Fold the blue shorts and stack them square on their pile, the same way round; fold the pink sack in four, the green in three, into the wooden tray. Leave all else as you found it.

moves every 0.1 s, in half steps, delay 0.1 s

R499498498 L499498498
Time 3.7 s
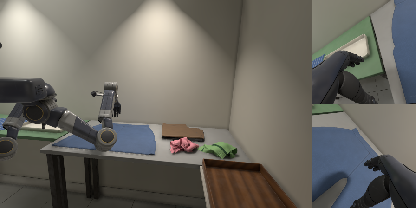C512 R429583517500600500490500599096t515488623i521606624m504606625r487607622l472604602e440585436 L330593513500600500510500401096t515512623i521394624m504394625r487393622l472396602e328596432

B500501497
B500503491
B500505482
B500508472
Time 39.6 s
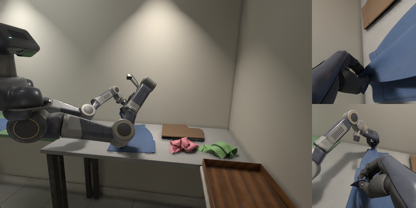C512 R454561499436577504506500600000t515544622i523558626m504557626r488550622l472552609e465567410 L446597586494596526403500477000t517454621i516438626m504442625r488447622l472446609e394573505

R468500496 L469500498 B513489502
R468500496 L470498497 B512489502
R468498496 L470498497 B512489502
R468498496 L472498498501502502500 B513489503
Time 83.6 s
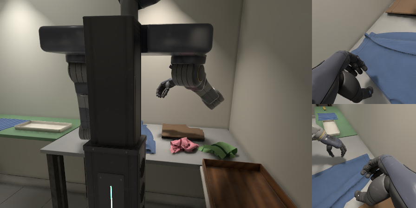C512 R507548535461587470439500579040t515520625i521574625m504574625r487575622l472576609e570540467 L435592540500600500459500409040t514481624i521426625m504426625r487425622l473423610e419580451

hold
hold
hold
R494508492500504497500 L501498494
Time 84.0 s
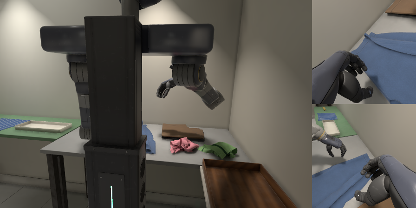C512 R508548536461587470439500579040t515520625i521574625m504574625r487575622l472576609e570540467 L435592540500600500459500409040t514481624i521426625m504426625r487425622l473423610e419579451

R492518486504508495500t500502500r500498500l500499500 L504500492t501499500r500502500l500501500
R489528478507512492500t500506499i500497500m500499500 L506502488t501495500i500502500m500501500
R484538472507516490500t500503500m500497500r500497500l500498500 L507502485502500499500t500497500i500503500m500503500r500503500
R478548467508518487500t500504499m500499500l500498500 L510504483t500494500i500503500m500502500l500502500
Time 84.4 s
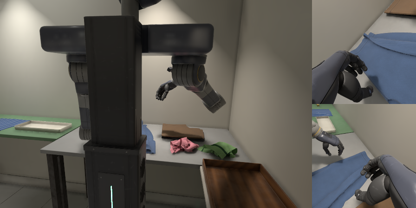C512 R505556531464591478448500585033t515524624i521571625m504572625r487572622l472575609e572546462 L437593538500600501459501409034t515477624i521428625m504427625r487428622l472424610e420580449

R476558463508520484500t501510498i500495499m500497499r500497500l500496500 L512508479502500499500t500499500i500503500m500503500r500502500
R475562466508522484500t500501500i500499500m500499500 L512512479t500497500m500501500l500503500
R475564466509522486500t500506499i500496499m500497499r500497500l500496500e494538462 L512514479t501491498i500505499m500503499r500503500l500504500
R478564469509520486500t499497501i500499500m500498500 L510516480502500499500t500499500i500501500m500501500r500502500
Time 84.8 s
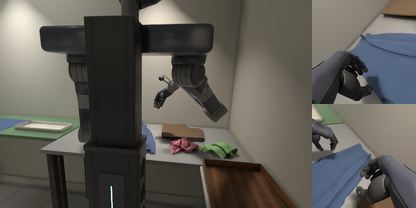C512 R500568525471595488460500592026t515528623i521569625m504571625r487569622l472571609e571555453 L439595534501600501460501409027t515472624i521431625m504429625r487430622l472428610e421581444

R479564471508518484500t500502500i500498500m500499500r500497500l500497500 L510518480t500494499i500504500m500503500r500503500l500503500
R480564473507518485500t501513497i500493499m500497500 L510522480t499503501i500499501m500499501
R481566474505518486500t500502501i500497501m500496501r500496500l500497500 L509522481t500494499i500503500m500502500r500503500l500503499
R483566477505518486500i500498501 L509522481t500502501i500502500m500503500
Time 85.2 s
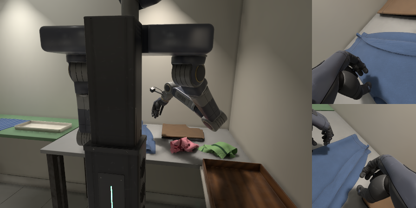C512 R496583520480598496474498596014t516536623i521563625m504567625r487566622l472568610e566564446 L442599530501600502460502409023t515470624i521433625m504431625r488433621l472431609e422582437

R486568481504516485500t499496502i500499501m500496500r500497500l501497500 L509524481t500497499i500503499m500502499r500503500l500503500
R485568483504514485500t500503499i500497499m500498499r500498500e475524476 L509524481t501490497i500507498m500504499
R487568485505514486500t501510497i500494498m500497499r500498500l500498500e475522479 L509526481t500499500i500503500m500504500r500503500l500503500
R488570487503514488500t500501500i500499500m499500500e472522478 L509530481t499503502
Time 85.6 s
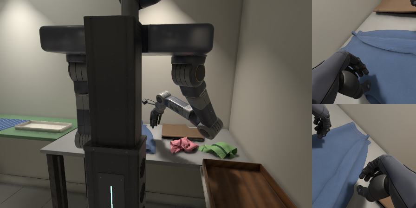C512 R494598516490599501485497599011t515536623i521560624m504563625r487563622l473565610e560570440 L444605527501600502460502409011t516463622i521439624m504436625r488436621l472434609e423582431

R489568488502512489500t500503499i500498500m500499500r500499500l500498500e471520481 L507534482t499504502i500498501m500499501r500502500l500502500
R490560490502510489500t500496501i500503501m500501500r500499500e475516486 L505534486t501490497i500505498m500502499
R494552492501508492500t500503499i500499499m500499500e481512491 L505530486t500498500i500501500m500501500r500502500l500501500
R496538495501506494500t500496502i500500501m500498501 L505522489t501495499i500503500m500502500
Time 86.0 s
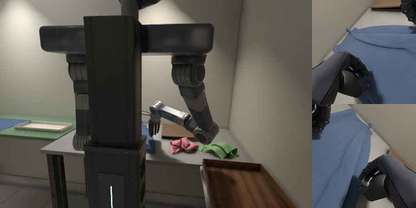C512 R492612514498600503493497600011t515536623i521561625m504563625r487561621l473563610e555574436 L445612524501600502460502409007t516462622i521441624m504437625r488438621l472436609e423582426

R498526497499504496500t500501500i500499500m500500501 L502516493t499505502i500499502m500502501r500501500
R498514497t501508498i500495499m500498499 Lt500498500i500501500m500501500
Rt500498500i500501500m500498500 L500502497t500504501i500499500m500501500
Ri500502501 Lm500501500
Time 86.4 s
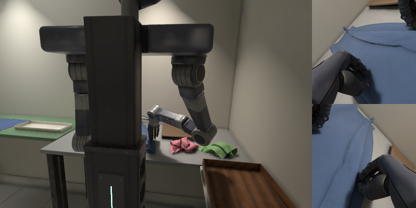C512 R492616514500600502494498600005t516540623i521558624m504561625r487561621l473563609e553575436 L445615523501600502460502409008t515463624i521441625m504439625r488439621l472437609e424582424

hold
hold
R502504499 L499504498
R500508500 L499510498
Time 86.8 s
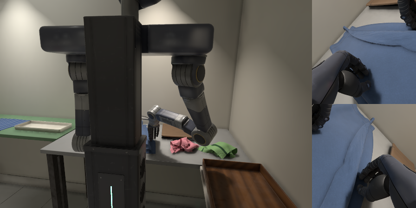C512 R492616514500600502494498600012t515533624i521561626m504560626r487561621l473563609e553575436 L445615523501600502460502409012t515466624i521440625m504440625r488439621l472437609e424582424

R499512498 L499512498
R499512498 L500510500
R500508497 L502508499
R500504497 L500506497
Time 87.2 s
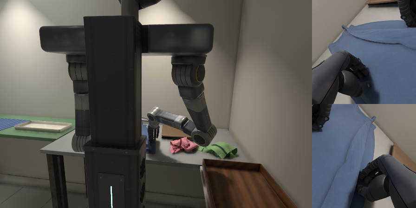C512 R492618514500600502494498600012t515533624i521560626m504560625r487561621l473563609e553575435 L445618523501600502460502409012t515467624i521440625m504440625r488439621l472437609e424582424

R502506499 L500504497
R502508499t500500501 L499504498
hold
hold
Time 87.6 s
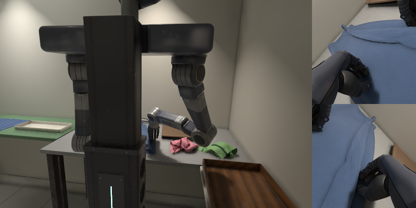C512 R492619514499600503494497600011t515534624i521560626m504560625r487561621l473563609e553575435 L445618523501600502459503409011t515466624i521440625m504440625r488439621l472437609e424582424

R500506500 L500504500500500500500
Ri500500499 Lt500501501i500500501
R502504499t500499500
Rm500501500 L500502497m500499500
Rt499499500 Li500499500
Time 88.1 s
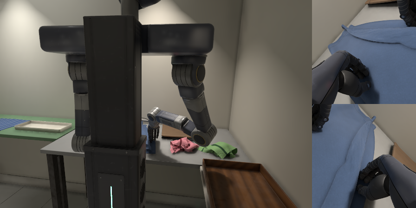C512 R492618514499600502494498600012t516534624i521560625m504560625r487561621l473563609e553575435 L445618523501600502460503409011t515466625i521441626m504440625r488439621l472437609e424582424

Rt499499500i500500501 Lt499500500
hold
Lt500501500i500499500m500499501
Li500499500
hold
L494504499i500499500
L493502500
